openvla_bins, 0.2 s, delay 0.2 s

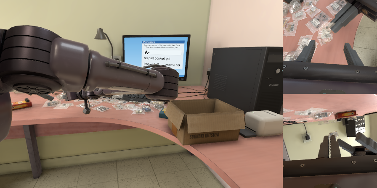R -385 14 803, -84 14 53, -51 14 -85, 3. L -447 2 779, 61 51 60, 37 49 -79, 64. Camera 321, 1 -96 -26

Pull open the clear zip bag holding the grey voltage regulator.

128 128 128 128 128 128 14 128 128 128 128 128 128 149
